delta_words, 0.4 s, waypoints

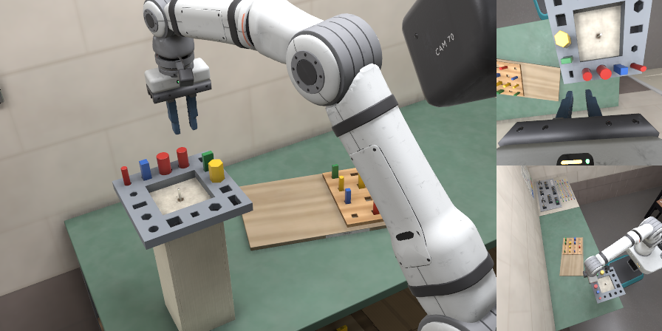R -163 563 976, -1 100 4, -92 0 -39, 24. Camera 1738, -4 56 83, 100 7 0

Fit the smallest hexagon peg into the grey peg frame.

R right 112 down 48 away 84 tipaway 3 cw 4
